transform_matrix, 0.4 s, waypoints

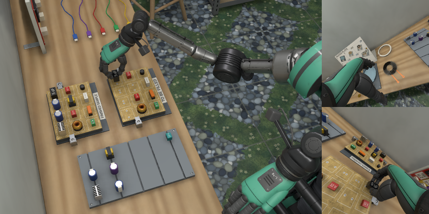R 530 -648 67, 0 0 -100, 98 -18 0, 15, tips 16 31 124, 24 62 125, 6 61 125, -10 43 56, -22 42 51. L 491 9 278, 0 0 -100, -100 0 0, 96, tips 15 12 123, 21 -106 124, 4 -106 125, -13 -107 122, -28 -104 102. Base. Camera 832 210 1104, -29 -51 -81, -87 49 1
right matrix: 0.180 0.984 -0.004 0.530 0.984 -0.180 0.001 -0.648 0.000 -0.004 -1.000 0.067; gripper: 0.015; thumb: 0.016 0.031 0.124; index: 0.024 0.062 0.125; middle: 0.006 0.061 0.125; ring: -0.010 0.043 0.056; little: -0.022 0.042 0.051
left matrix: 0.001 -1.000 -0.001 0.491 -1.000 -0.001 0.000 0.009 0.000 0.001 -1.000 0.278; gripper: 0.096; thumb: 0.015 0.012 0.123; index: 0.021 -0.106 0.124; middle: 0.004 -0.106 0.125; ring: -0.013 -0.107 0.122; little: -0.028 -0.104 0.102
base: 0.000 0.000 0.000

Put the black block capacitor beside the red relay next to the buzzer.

right matrix: 0.181 0.983 -0.004 0.529 0.983 -0.181 -0.005 -0.652 -0.005 -0.003 -1.000 0.060; gripper: 0.000; thumb: 0.017 0.045 0.120; index: 0.023 0.055 0.123; middle: 0.006 0.053 0.122; ring: -0.010 0.042 0.056; little: -0.022 0.041 0.051
left matrix: 0.001 -1.000 -0.001 0.491 -1.000 -0.001 0.000 0.009 0.000 0.001 -1.000 0.277
